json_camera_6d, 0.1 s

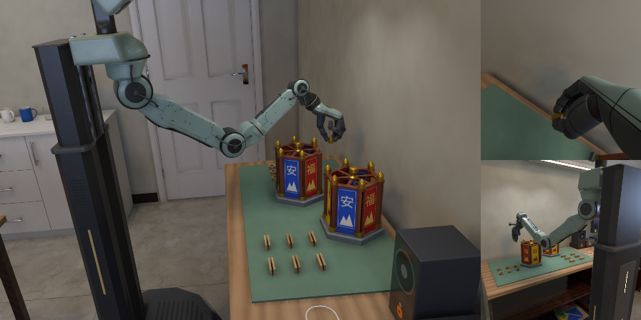R 376 -95 1639, 13 91 38, 99 -14 0, 11, tips 20 41 148, 31 70 149, 9 72 150, -13 51 67. Base. Camera 774, -7 -92 -38
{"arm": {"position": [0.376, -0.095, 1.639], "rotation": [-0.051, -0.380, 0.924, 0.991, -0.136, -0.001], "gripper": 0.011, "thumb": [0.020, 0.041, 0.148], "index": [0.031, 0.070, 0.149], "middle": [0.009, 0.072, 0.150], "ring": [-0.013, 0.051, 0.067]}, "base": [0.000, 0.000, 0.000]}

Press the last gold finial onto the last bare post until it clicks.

{"arm": {"position": [0.358, -0.100, 1.586], "rotation": [-0.082, -0.373, 0.924, 0.990, -0.139, 0.031], "gripper": 0.000, "thumb": [0.022, 0.069, 0.136], "index": [0.028, 0.057, 0.144], "middle": [0.007, 0.056, 0.143], "ring": [-0.013, 0.051, 0.068]}, "base": [0.000, 0.000, 0.001]}
